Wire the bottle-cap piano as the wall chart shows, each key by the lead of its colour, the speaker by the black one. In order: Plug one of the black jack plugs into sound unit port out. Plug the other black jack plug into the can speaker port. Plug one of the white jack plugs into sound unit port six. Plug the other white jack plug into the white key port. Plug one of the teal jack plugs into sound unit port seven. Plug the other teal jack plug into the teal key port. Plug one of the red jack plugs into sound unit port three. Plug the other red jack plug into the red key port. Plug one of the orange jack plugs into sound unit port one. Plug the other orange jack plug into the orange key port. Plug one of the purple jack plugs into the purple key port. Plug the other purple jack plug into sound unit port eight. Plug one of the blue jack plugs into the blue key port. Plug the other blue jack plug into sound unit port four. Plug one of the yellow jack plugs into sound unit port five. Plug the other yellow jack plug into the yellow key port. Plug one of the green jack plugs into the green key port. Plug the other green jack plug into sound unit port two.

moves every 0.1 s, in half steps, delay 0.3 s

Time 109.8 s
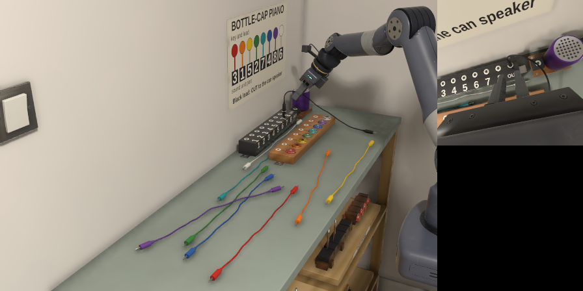C523 R564635665450581530549499587020e622561573

R553486468484498468500
R554488466482498468500
R556490466482498466500
R555490468484498468500
R555494470482498468500
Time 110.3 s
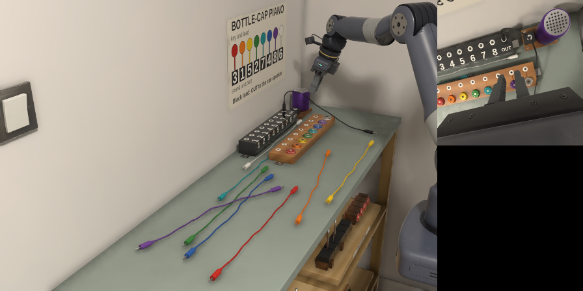C523 R578629657473595516547498588020e623558570

R555502472482498468500
R554512476482496468500
R553520480482496468500
R553526482484498466500
R552528484484498468500
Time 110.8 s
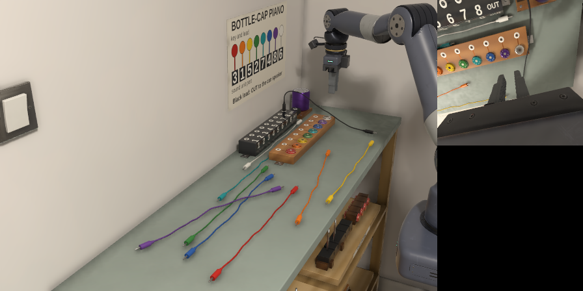C523 R593628650503600501544498590020e622559571

R550530486482498468500
R545534489482498468500
R535540489484496468500
R531542490484496468500
R526546491484498468500
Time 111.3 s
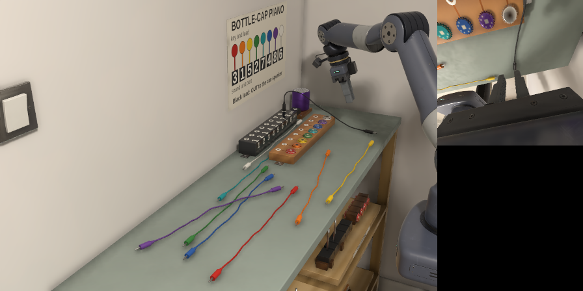C523 R607635646533593486542499591020e620564576

R522544492486498471500
R513526495491498482500
hold
R502498498500500498500
hold
